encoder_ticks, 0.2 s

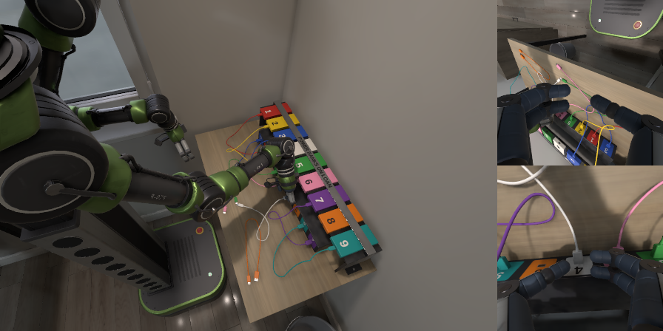R joints -26 21 60 -38 -97 -62, 553 -71 54, 8 0 -100, 0 100 0, 25, tips 0 -21 129, 12 21 130, -12 20 130. L joints -5 -47 136 -9 -79 -76, 231 157 150, 24 -52 -82, 0 84 -54, 25, tips 0 22 129, 12 -21 131, -12 -21 131. Torso joints 757. Base. Camera 254 -455 910, 20 54 -82, 94 -33 1
1754,2291,2736,1621,949,1342,25,0,-21,129,12,21,130,-12,20,130,1994,1519,3593,1943,1146,1182,25,0,22,129,12,-21,131,-12,-21,131,757,0,0,2048

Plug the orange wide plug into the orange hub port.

1755,2294,2733,1622,944,1341,25,0,-21,129,12,20,130,-12,20,130,1995,1519,3593,1944,1146,1181,25,0,21,129,12,-21,131,-12,-21,131,757,0,0,2048
